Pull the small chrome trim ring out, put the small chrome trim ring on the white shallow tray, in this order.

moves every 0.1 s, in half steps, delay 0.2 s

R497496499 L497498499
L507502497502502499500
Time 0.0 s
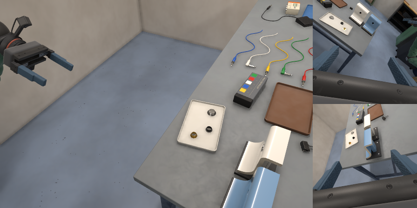C547 R535594244522548585588528461110e489666128 L421588367583543465478469408110e289656388

L523508493504504500493
L542514491510508502500
L560518487512512503494
L574526483515514504500
L584530482519516502494
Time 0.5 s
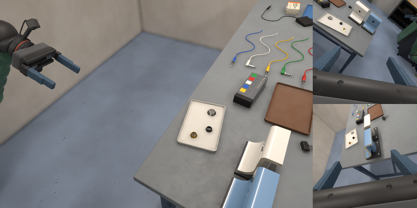C547 R535594244522549585588528461110e489666128 L430592365581546463473474407097e298655389

L593532480519518502500
R496496500 L594532480519516502494
L594532480519516502500e595494495
L594532480517514503494e595494490
L596532479514512502500e592492489
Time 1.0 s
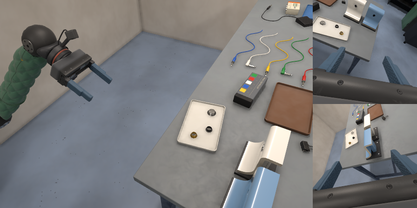C547 R535594244522549585588529461110e489666128 L455601360573555460459488410085e320653389

L594532480512510503494e586492486
L595532481512508501500
L597532481509506500494
L595532481506504499500
L599530480504502500494
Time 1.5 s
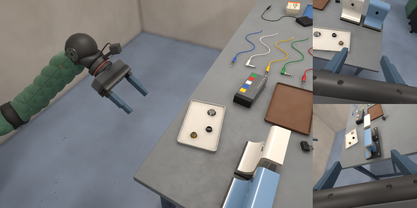C547 R535594244522549585588529461110e489666128 L481610354568561459450497413067e342651385

L597530481
L597530481502500499494e583498465
L598530482e583498461
L600530482502500499494e582492459
L598528482e580486460
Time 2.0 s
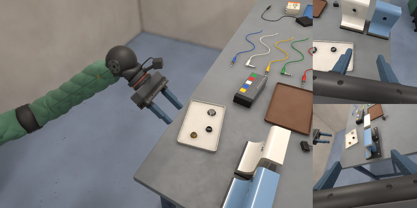C547 R535594244522549585588529461110e489666128 L508620349567562459449499414055e363649378

L595528481502500499494e581486457
L597530481
L597530481502500499496
L594534480
L587536479
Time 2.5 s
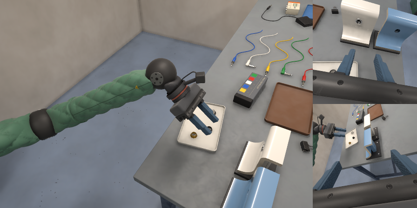C547 R535594244522549585588528461110e489666128 L535629343566563459447500415039e383645367

L570538480
L555534481501498497497
L540528486
L526518490
L513510494
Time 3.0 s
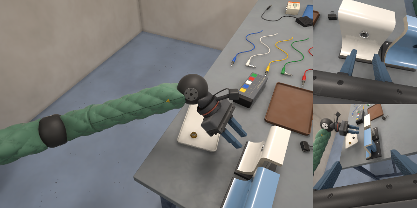C547 R535594244522549585588528461110e489666128 L553639338566563459447500415036e396642357

hold
L497496499500500500500
hold
hold
hold
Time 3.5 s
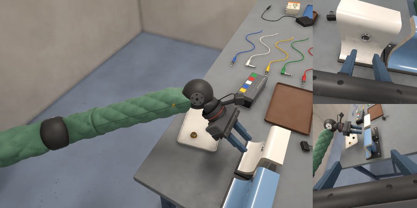C547 R535594244522549585588528461110e489666128 L555641337566563459448500415036e397641355

hold
L496494500
L496492500
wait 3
L509496496
L523496492
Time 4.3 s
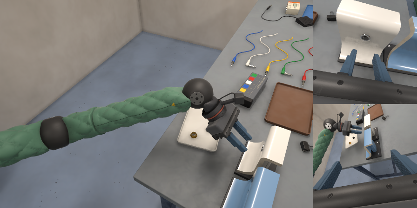C547 R535594244522549585588528461110e489666128 L555640337566563459448500415036e397641356

L525496488500498500500e537486467
L521498492
L514498493
L511496495
L508496494
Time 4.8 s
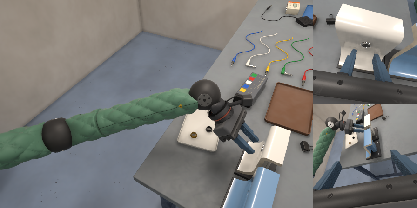C547 R535594244522549585588529461110e489666128 L561640335566563460448500414036e402639351

L506494495
L503494496
hold
L497496499
hold
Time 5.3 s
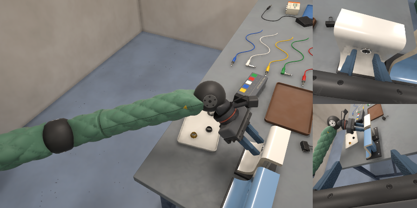C547 R535594244522549585588528461110e489666128 L563640334567563460448500414036e404638350

hold
L497496499
L499496498500500500464
hold
hold
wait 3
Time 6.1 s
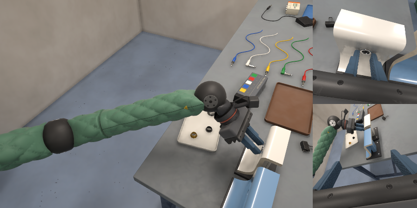C547 R535594244522549585588528461110e489666128 L564640334566563460448500414024e404637349

hold
L499496498
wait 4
L496496500
hold
L494496501
L492496502
L490496502
L488494503
L486494504
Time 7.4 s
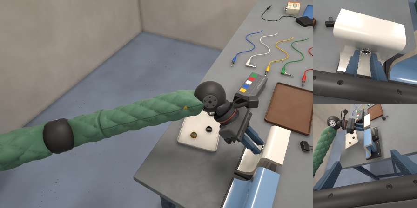C547 R535594244522549585588529461110e489666128 L563640334567563460448500414024e404638350

L488494503
L493498503
hold
hold
hold
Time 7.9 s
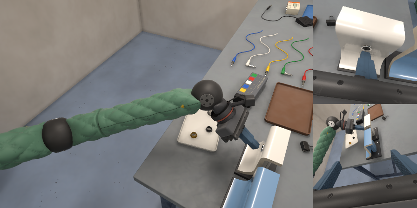C547 R535594244522549585588528461110e489666128 L561640335567563460448500414000e402638351

L496496500500500500536
hold
hold
L497496499
hold
hold
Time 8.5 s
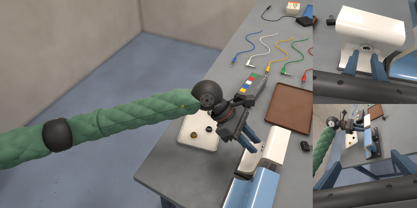C547 R535594244522549585588528461110e489666128 L561640335566563460448500414036e402638351

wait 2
L501496497
L505496496
L506494493
L506494493
hold
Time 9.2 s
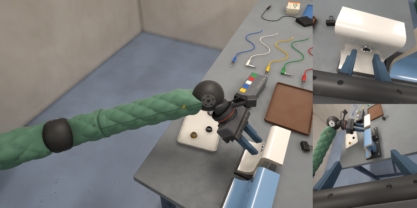C547 R535594244522549585588529461110e489666128 L563640334566563460448500414036e404638350

hold
hold
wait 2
L499496498499498498464
hold
L497496499500500500500
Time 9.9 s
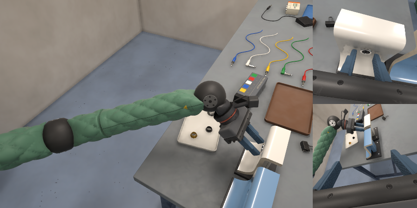C547 R535594244522549585588528461110e489666128 L563640334567563460449500414036e404638350

hold
hold
hold
L499496498
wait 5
L496496500
hold
hold
hold
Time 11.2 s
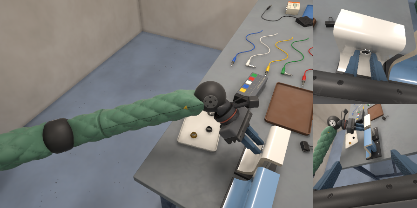C547 R535594244522549585588529461110e489666128 L563640334567563460449500414024e404638350

hold
L495496503
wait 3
L493496503
hold
L493494503
hold
L493494503
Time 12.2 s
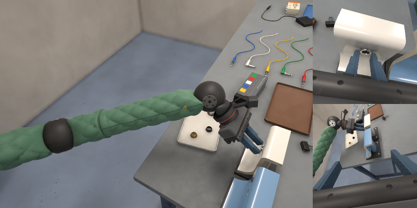C547 R535594244522549585588529461110e489666128 L563640334567563460448500414024e404638350

hold
hold
L495496503
hold
hold
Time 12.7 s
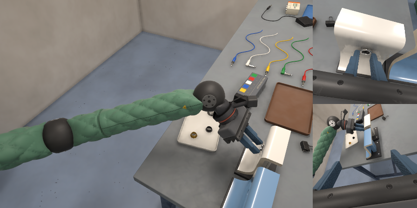C547 R535594244522549585588528461110e489666128 L563640334567563460448500414024e403638350

L496496500
L494496501
hold
L494496501
L494496501
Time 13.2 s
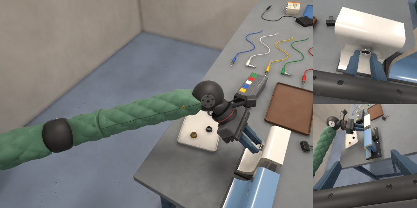C547 R535594244522549585588529461110e489666128 L562640335567563460449500414024e403638351

L492496502
L493496503
L491496504
L489496505
L486496507
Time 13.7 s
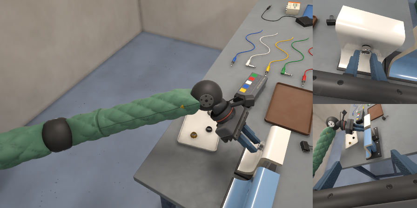C547 R535594244522549585588529461110e489666128 L561640335567563460449500414024e402639352

L478496510
L470496516
L456500530502498504500
L446502545503496507500
L435508564507492514500
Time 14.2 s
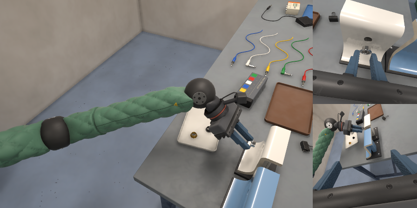C547 R535594244522548585588529461110e489666128 L555641340566564461449500414024e397641356

L429512578509488520500e463490539
L424514587510486522500e463488539
L423516590511486523500e463484539
L425518589511488523500
L428520581509490520500
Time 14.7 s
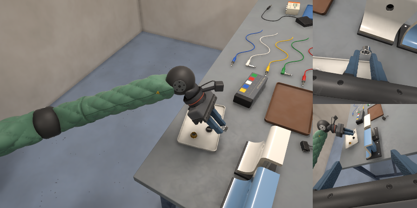C547 R535594244522548585588528461110e489666128 L537645360558577473459500409024e384639369

L440530566507492514500
L458540547
L473538531
L481528520
L489512510
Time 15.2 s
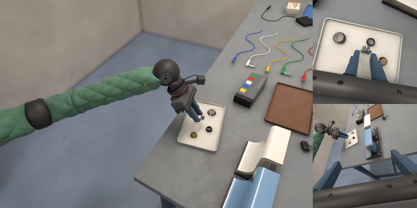C547 R535594244522549585588529461110e489666128 L524654376551584480464500407024e374640376

hold
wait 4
L498496496
hold
hold
hold
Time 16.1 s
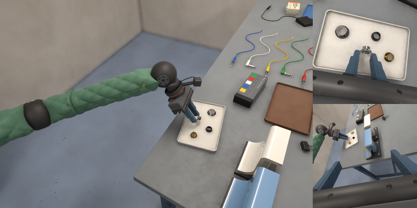C547 R535594244522549585588528461110e489666128 L523656377551584481464500407024e372641377

L498506501
L498514501
L497512499
L497506499
L497504499
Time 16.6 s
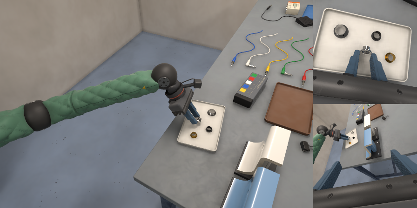C547 R535594244522549585588529461110e489666128 L523658377551584480464500407024e372642376

L497504499
hold
hold
L496498502500500500514
hold
hold
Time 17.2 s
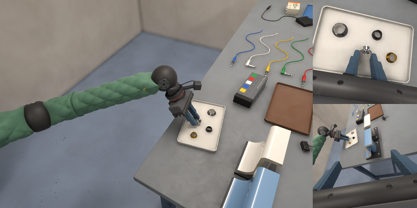C547 R535594244522549585588528461110e489666128 L523660377551584480464500407024e372643376

hold
hold
hold
L497486499
L493468499e514492496
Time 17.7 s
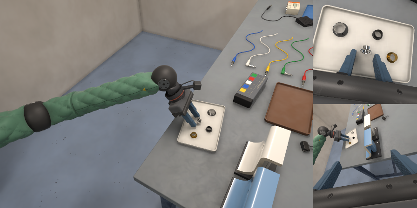C547 R535594244522549585588529461110e489666128 L523660377551584480464500407038e372643376

L487450502499500498504e509488500
L484438503498500496500e503484505
L479426508496498491513e494486512
L475418508494498487500e486490513
L471416509495500485506e484494512
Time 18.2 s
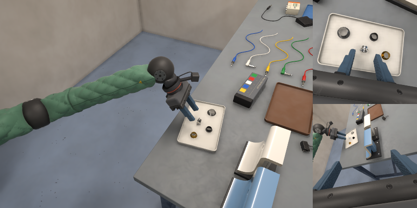C547 R535594244522548585588528461110e489666128 L520647378554582480465500406051e370640379

L475422508495500485500
L478438506494500487503
L485454505496500491500
L490470502
hold
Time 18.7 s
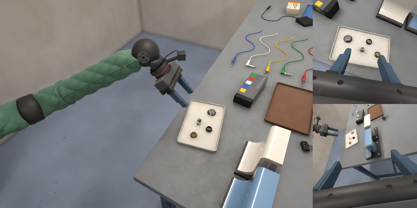C547 R535594244522548585588529461110e489666128 L515630380563574476465500406060e364638382

L497494499
L497496499499500498500
hold
hold
hold
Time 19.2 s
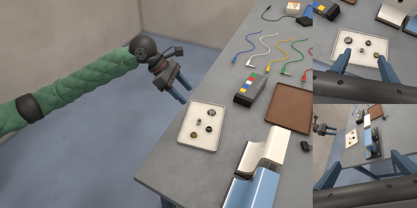C547 R535594244522549585588529461110e489666128 L514628380564573476465500406060e364638383

hold
hold
hold
hold
hold
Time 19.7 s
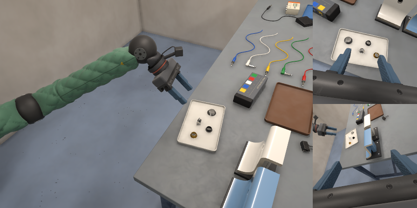C547 R535594244522549585588529461110e489666128 L514628380564573476465500406060e364638383

hold
hold
